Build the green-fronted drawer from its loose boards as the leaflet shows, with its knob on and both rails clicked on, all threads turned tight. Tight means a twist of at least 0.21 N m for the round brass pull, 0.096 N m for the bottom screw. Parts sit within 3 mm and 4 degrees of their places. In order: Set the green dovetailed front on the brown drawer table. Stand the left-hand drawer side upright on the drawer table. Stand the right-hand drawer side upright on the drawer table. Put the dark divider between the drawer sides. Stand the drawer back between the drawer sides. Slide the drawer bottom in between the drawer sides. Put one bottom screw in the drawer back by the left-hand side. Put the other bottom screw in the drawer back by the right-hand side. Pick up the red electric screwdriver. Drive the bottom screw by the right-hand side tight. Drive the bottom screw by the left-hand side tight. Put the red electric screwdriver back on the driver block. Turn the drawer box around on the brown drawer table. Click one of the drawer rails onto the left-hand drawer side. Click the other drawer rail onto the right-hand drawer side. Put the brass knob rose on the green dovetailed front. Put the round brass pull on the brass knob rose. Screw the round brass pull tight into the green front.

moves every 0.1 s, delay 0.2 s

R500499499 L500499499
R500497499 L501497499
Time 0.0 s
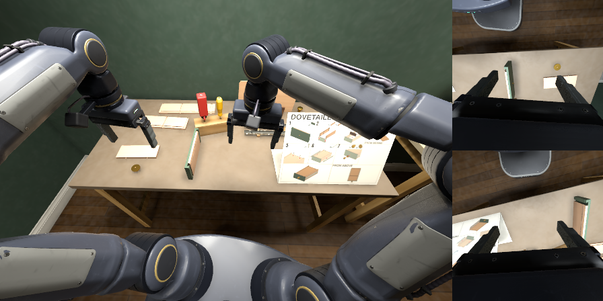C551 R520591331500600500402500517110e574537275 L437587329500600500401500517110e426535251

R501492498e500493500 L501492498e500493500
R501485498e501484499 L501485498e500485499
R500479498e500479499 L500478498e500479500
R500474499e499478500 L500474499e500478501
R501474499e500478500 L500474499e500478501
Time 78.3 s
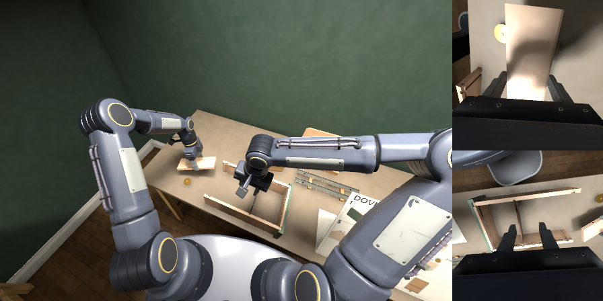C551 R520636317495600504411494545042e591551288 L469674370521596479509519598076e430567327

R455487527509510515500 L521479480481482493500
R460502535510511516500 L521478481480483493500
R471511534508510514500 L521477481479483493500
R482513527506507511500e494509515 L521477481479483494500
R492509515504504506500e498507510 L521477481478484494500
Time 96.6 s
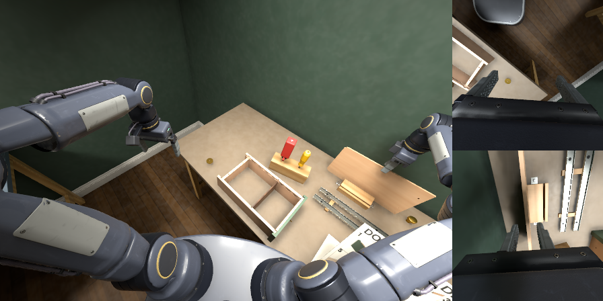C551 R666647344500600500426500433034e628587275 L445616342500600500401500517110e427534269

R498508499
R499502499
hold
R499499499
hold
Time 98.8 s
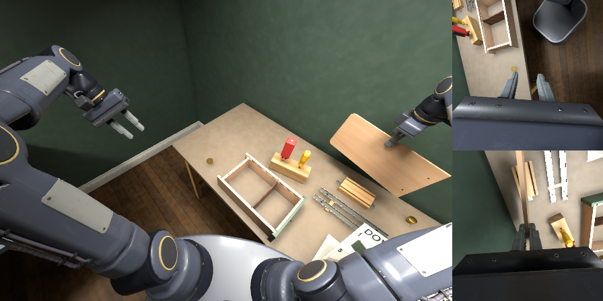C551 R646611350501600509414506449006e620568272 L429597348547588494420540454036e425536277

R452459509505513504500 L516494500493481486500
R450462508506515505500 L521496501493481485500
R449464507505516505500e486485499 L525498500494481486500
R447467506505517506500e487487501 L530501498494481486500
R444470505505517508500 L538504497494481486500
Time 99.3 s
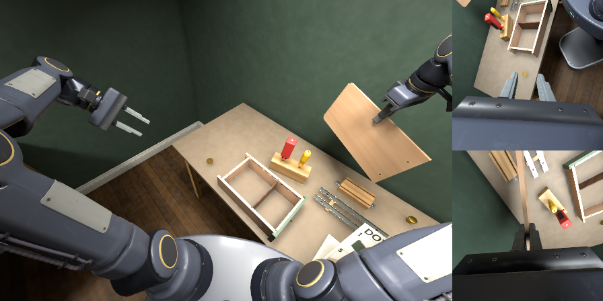C551 R622589356499598519404504472006e611557271 L438593349569572505454549426036e425535274

R443474504504518509500 L546508497494481486500
R440477503503520510500 L552510495494481487500
R439481502502521512500 L547511495495485489500
R439485500502521513500e488492501 L535508496496489492500
R440490499501521513500e490494501 L518504497498494495500
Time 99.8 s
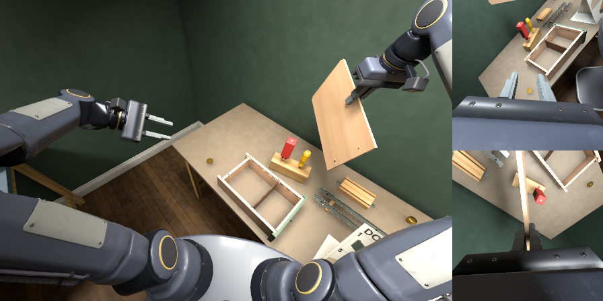C551 R592574359493596527401491506006e603550272 L459596348580555524495545411036e427534263

R442495498500521513500e490494501 L506501498
R444500497499521513500
R446504497498521513500
R447508496497522514500
R449512495497521515500
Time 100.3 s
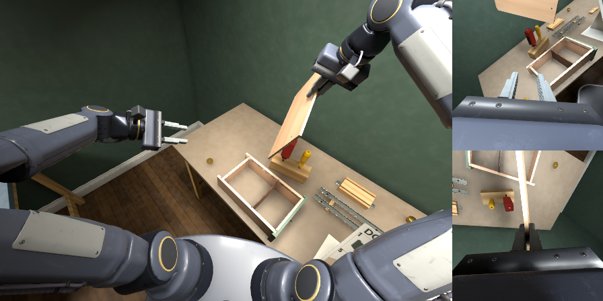C551 R561571359482593532415469543006e597545272 L469599347581549530508542410036e428533260

R451518494496521514500e495498502
R452523494495521514500
R455531495495520514500
R456539494495520514500
R459544493494519514500
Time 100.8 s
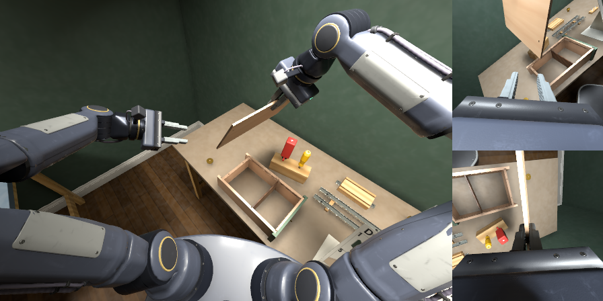C551 R531581357472589535452455576006e592543273 L469599347582550530508542410036e428533260

R462546494494517513500
R470539495495514510500e495504514
R478529496496511508500
R489515497498506505500
R497504498
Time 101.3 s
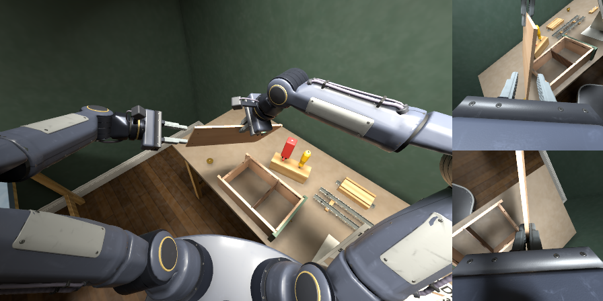C551 R513601354465586536485457589006e589544278 L469599347582550530508542410036e428533260

hold
hold
R501499500
hold
R502499499
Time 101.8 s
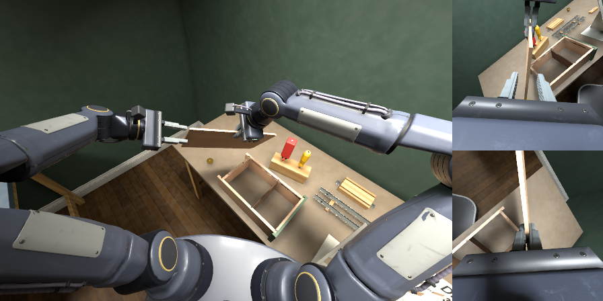C551 R510605354463586536492458590006e588544279 L469599347582550530508542410036e428533260

R503499499
R502499499
hold
hold
B500502498
B502509490
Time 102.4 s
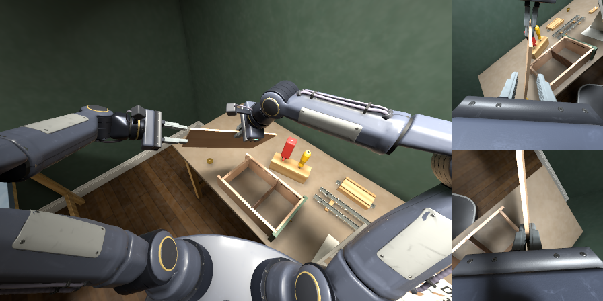C551 R510606354463586536492458590006e588544279 L469599347582550530508542410036e428533260

B505520477
B508531464
B510540454
B513549444
B516556436
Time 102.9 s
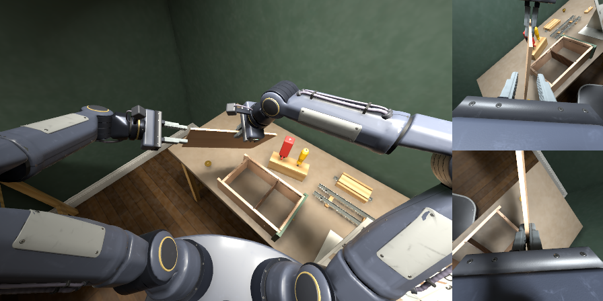C551 R510606354463585536492458590006e589544280 L469599347581550530508542410036e429533259

B518562428
B518563426
B519566423
B519564426
B518563427
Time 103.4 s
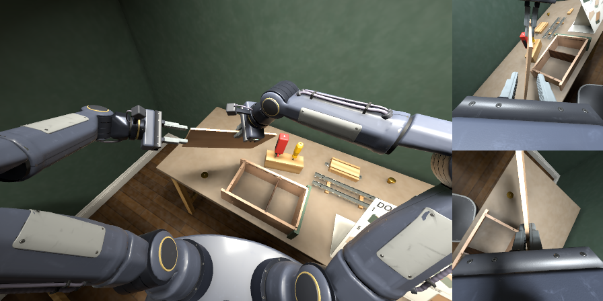C551 R511606354463586536492458590006e591544281 L469599347582549530508542410036e431533257

B516558432
B514551440
B511542452
R503498498501500501500 B509533462
B506522474
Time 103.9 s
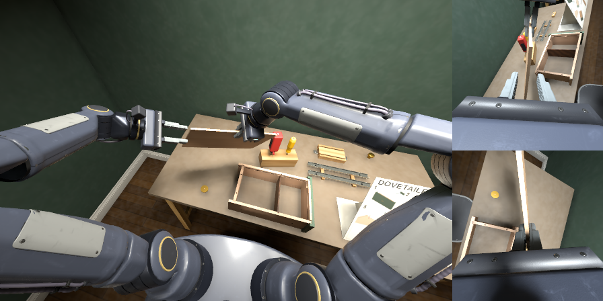C551 R511606354463586536492458590006e589544279 L469599347582549530508542410036e429533260

B503511486
hold
hold
hold
hold
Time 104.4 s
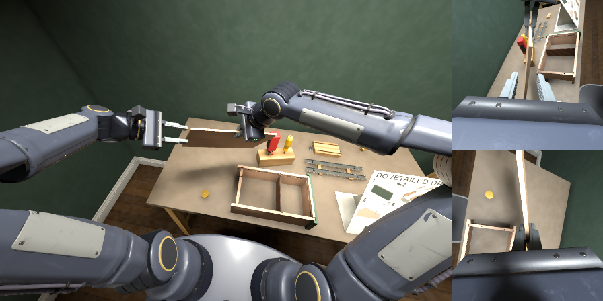C551 R510605354463585537492458590006e588544279 L469599347582550530508542410036e428533260

hold
hold
hold
L508503501
L516508505
L522511507
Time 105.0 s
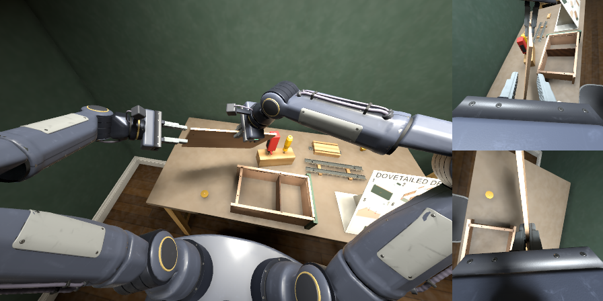C551 R510606354463585537492458590006e588544279 L469599347582550530508542410036e428533260

L523512507
L521511506
L516510504501499500464
L510505502
L504501500500500500500
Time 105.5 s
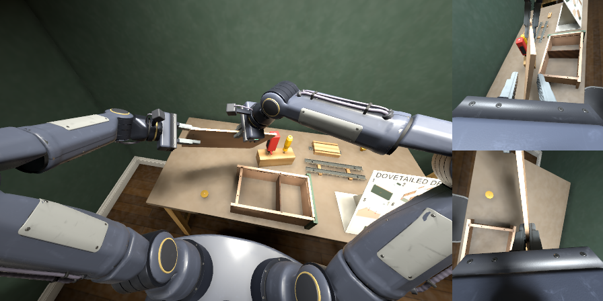C551 R510606354463585537492458590006e588544279 L480605351582550530508542410036e427534268

hold
hold
hold
hold
hold
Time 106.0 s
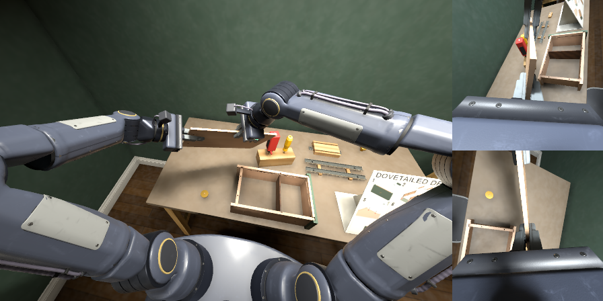C551 R510605354463585537492458590006e588544279 L481606352582549530508542410006e427534269

hold
hold
L499499499
hold
hold
hold
R501500499500500500524
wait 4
R500499498
hold
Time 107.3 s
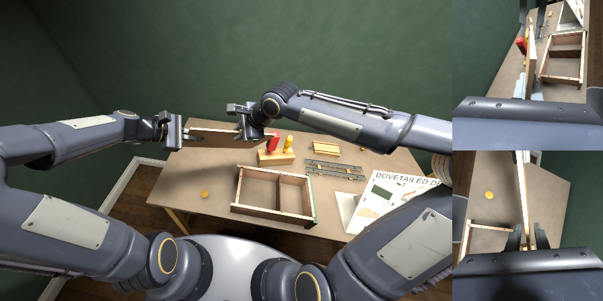C551 R510606354463585537492458590030e588544279 L481606352581550530508542410006e427534269

hold
R502496497
R504490495
R507484492
R510479490
R510478490
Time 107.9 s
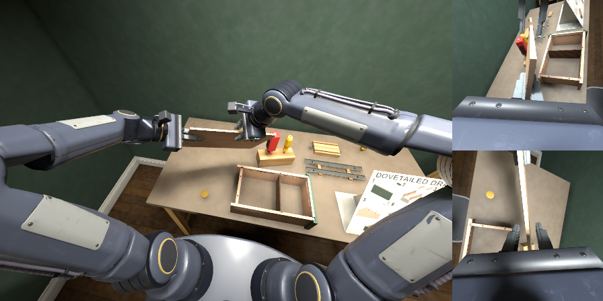C551 R511603353463585537492458590030e589543278 L481606352581550530508542410006e427534269

R508482492
R505489494 L497500499503501499500
R502494496 L491502499508504498500
L484503499512507498500
L477505499516510498500
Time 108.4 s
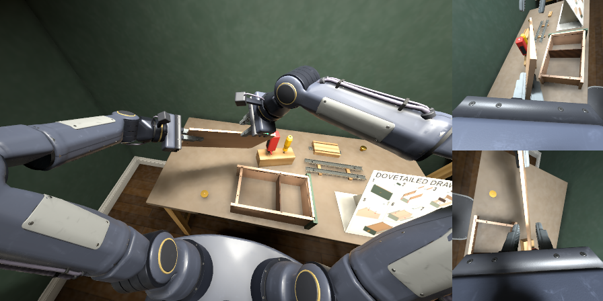C551 R515594349463585537492458590030e590541270 L480607352582548530506546412006e427534270

R500500499 L475506498519511498500
L474506498520511498500
L475505498519511498500
L475505498519511498500
R501506498499498499540 L475506498519511498500
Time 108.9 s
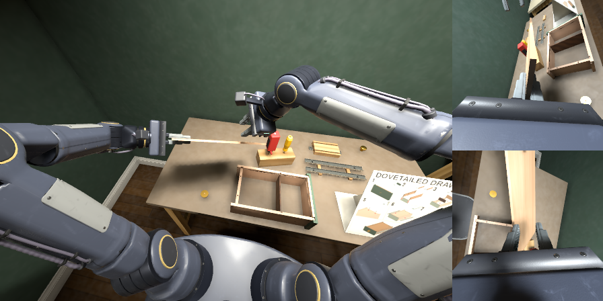C551 R515594349463585537492458590030e590541270 L468610352589537527493570429006e425536276

R501519497496495496540 L475508497519511498500
R501535496492492494540e502512527 L475513497520511498500
R500546495490489492540e501517535 L475521498519510498500
R501552493488488491540e498519538 L476532498519510498500
R501553493488487490540e494521539 L477542497518510498500
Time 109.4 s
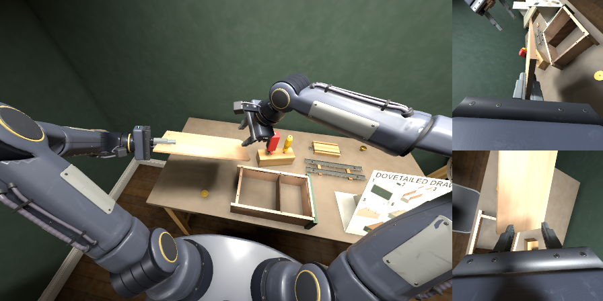C551 R515605349465590526482466592058e590543276 L454616351595526519483590460006e419542289

R502553493488487490530e492523539 L479550497516509498500
R501551493489488490500e489524538 L484554497512507498500
R502547494490489491500 L487556497511506498500
R502538495492490493500 L487557498510506499500
R502524496495494496500 L489551498509505499500
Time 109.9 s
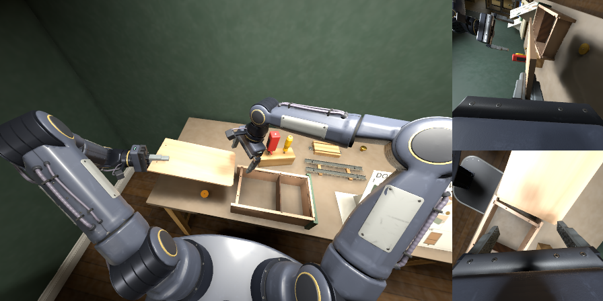C551 R516633345479598499457491590110e587555295 L443641350598519509482598489006e408560306

R502510497497498498500 L492540497507504499500
L496524497505502499500
L499510498
L500501499
hold
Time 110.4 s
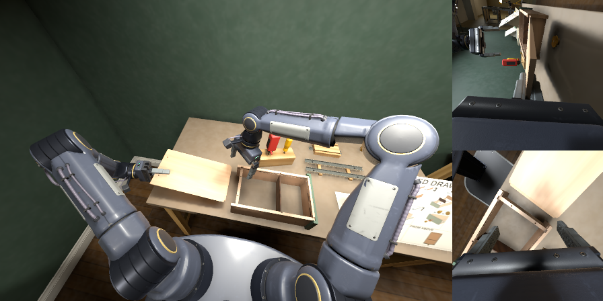C551 R516642344485598491450501587110e584560303 L438663349598518504482598504006e400582316

R500499499
hold
hold
R501499498 L502498499
hold
R500499498
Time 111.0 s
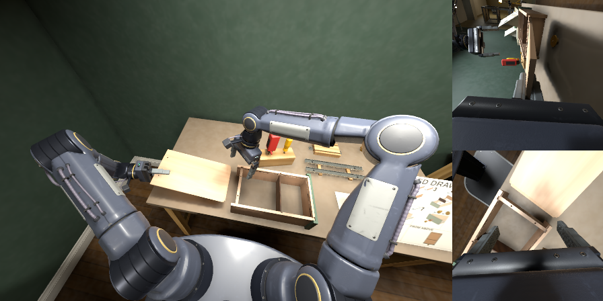C551 R516642344485598491450500587110e584560303 L438663349598518504482598503006e399582316

L501498499
hold
R501499499 L502498499
L507500498
L513501496500501498500
L514502496
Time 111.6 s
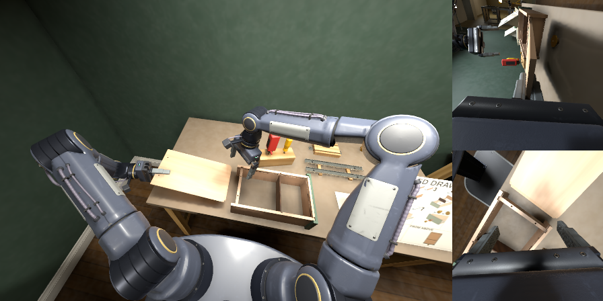C551 R516642344485598491450500587110e584560303 L438663349598518504482598503006e399582316

L512501496
L510500497
L507499498
L506498498
L505497498
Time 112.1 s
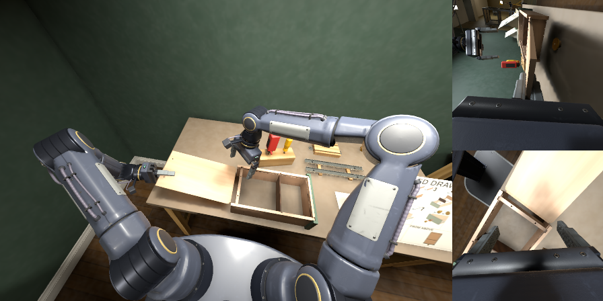C551 R516642344485598491450500587110e584560303 L444664348598517504483598503006e400582317

L504496498
L502496499
L502497499500500498500
L501500499500500497500
L501506499499500496500
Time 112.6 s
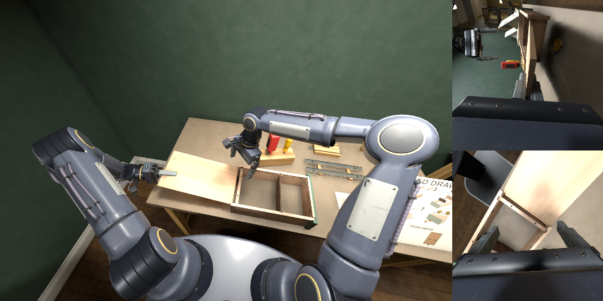C551 R516642344485598491450500587110e584560303 L446663348598517504483598503006e401581317

L501510499499500494500
L501513498499500493500
L501512498499500493500
L502510498499500494500
L504509499499500494500
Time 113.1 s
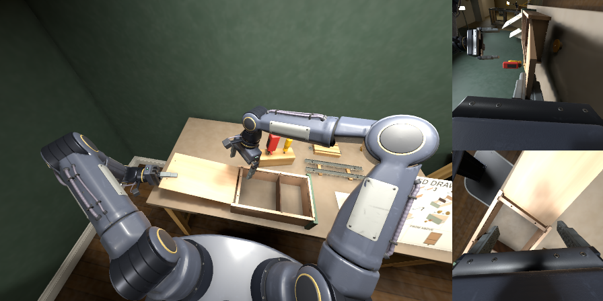C551 R516642344485598491450500587110e584560303 L446668348599510503489599502006e399589319

L505507498500500495500
L507506498500499496500
L509503497
L511501497500500498500
L512499497
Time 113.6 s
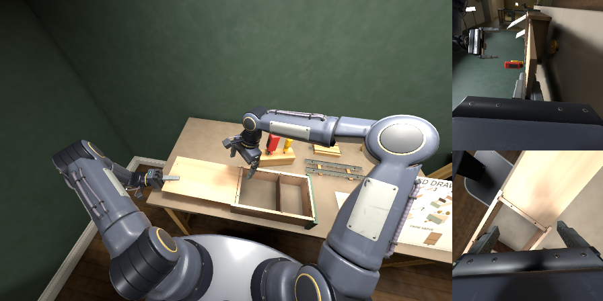C551 R516642344485598491450500587110e584560303 L448673347600502504498600501006e398598320

L511499497
L507499497
hold
hold
L501498499500500499500
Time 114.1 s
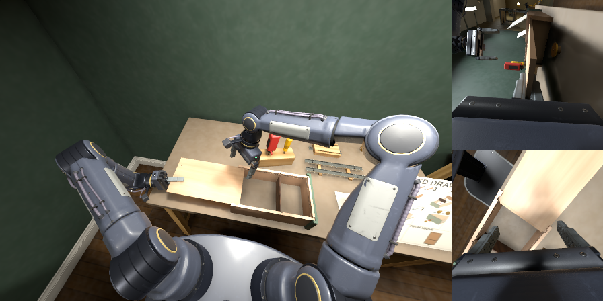C551 R516642344485598491450500587110e584560303 L453674346600502504498600500006e398598321

R504499498501499500460 L503499499
R517497495501495500460 L512499497
R532494491502491499460 L522500495
R549493487502487499500e530494475 L528500493500500499500e508501507
R558495485503484498460e534495469 L527499493
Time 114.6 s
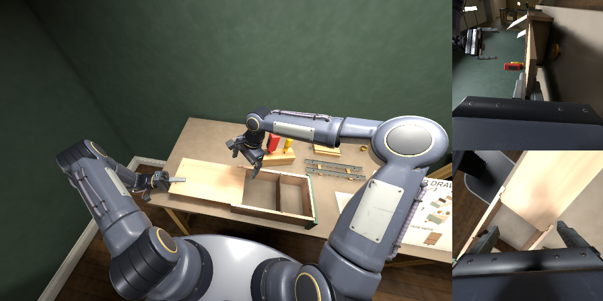C551 R521641343486599491446500584108e586560302 L456674346600501504499600500006e399598321

R564499484503482497460e533494465 L528499494500500499500
R566502484503481497460e529494463 L528499494
R564505484503482498460e525495464 L528499494
R563508484503483498460e522497464 L528499493
R563513484503483497460e519499467 L528498493
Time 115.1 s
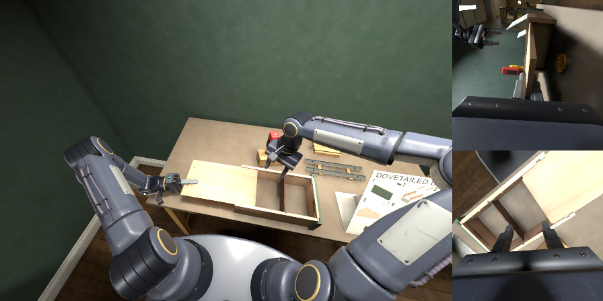C551 R551640336492599494423498564047e602555284 L470674343600501505499600500006e402597325

R561518485502483497500 L527498493
R558525486502483497500 L528498494500501499500
R555532486503484498500 L528499494
R548539488503486498500e520517489 L527499494
R544543489502487498500 L527499493
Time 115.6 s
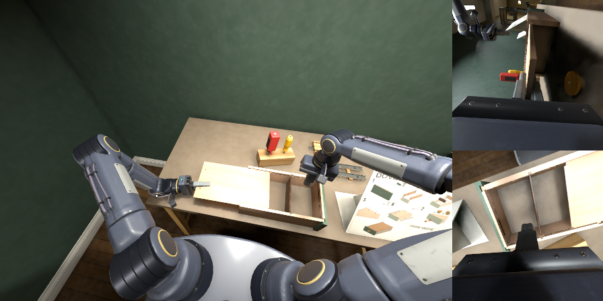C551 R583650328497600497407499537000e612555267 L484674341600501504499600500006e405598328

R535538491502490499500 L527498494
R525528494502493499500 L527498494
R514515496 L527498494
R504504498500499499500 L526499493
R500499499 L527499493
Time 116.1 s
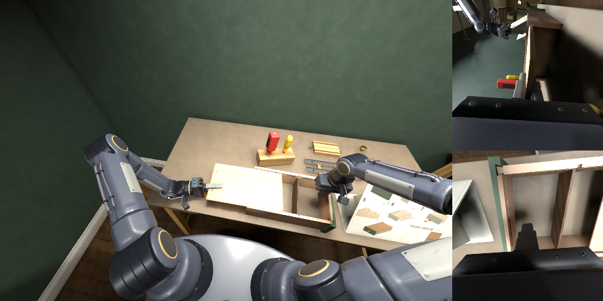C551 R602669324499600500402499519000e621564263 L499674338600501505499600500006e409601331

L525499494500501499516e514509509
L516498496
hold
hold
hold
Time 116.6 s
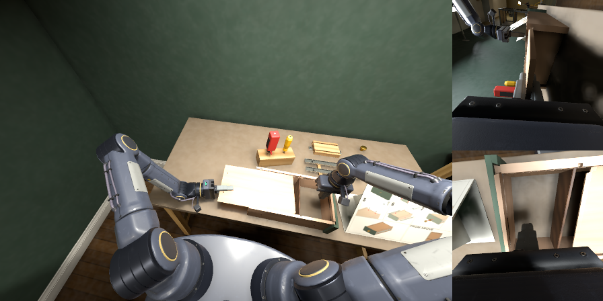C551 R602670324500600500402500518000e621565263 L510674336600501504499600500006e414605335

hold
hold
L500500499
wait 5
L498500500
hold
hold
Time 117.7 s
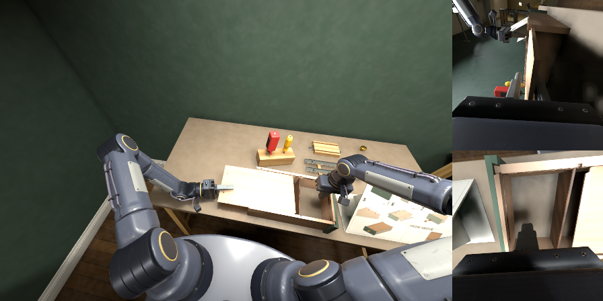C551 R602670324500600500402500518000e621565263 L510674336600500504500600500022e414605335

hold
R497508500 L488500499
R494516500 L475500498
R492518500 L463500498
R493514501 L460499499500500502478
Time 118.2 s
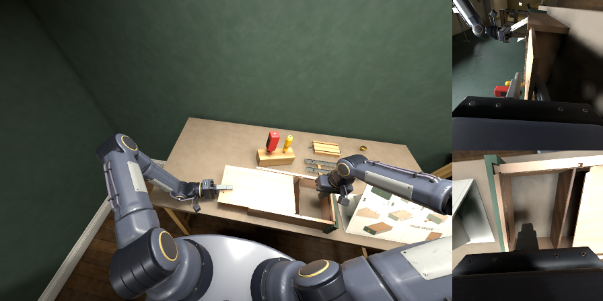C551 R602672324500600500402500518000e622566265 L506674336600500504500600500022e412604333

R494508501 L470499507500500512500
R495502500e502505503 L486499516499500521500
R497500499 L498498517499500523500
L503498513500500519500
L505499507500500511500
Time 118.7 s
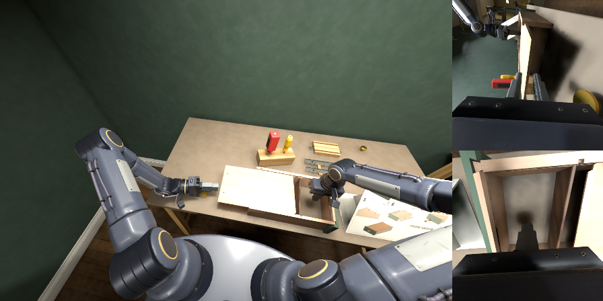C551 R599677325500600500402500518000e623569268 L492674339599516504484599499014e411591329

L507500501
L509500498
L510500496500500500500
L514499496
L520499496
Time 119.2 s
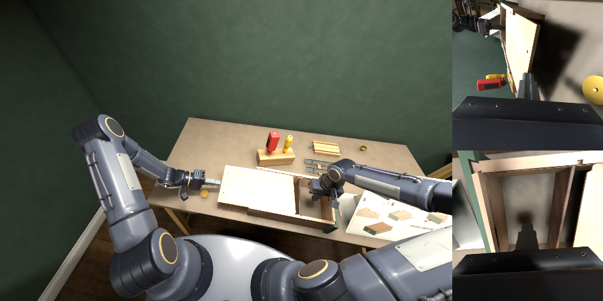C551 R598677325500600500402500518000e623569268 L495674342594533504467594499000e417581329

R500499500 L523499495e510503507
L524499494e511504508
L520499495
L513500496
L509500497
